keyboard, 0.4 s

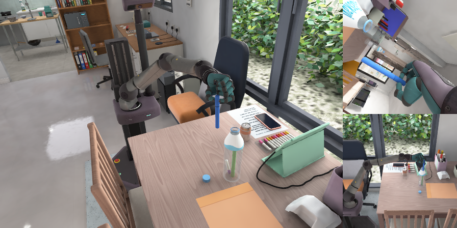R 119 378 668, -43 5 -90, 90 -5 -44, 3, tips 18 34 107, 19 58 108, 7 45 62, -10 43 56, -22 42 51. Camera 780, -4 53 85, 100 8 0

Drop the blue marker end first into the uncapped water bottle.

> d56 f1 w19 x3
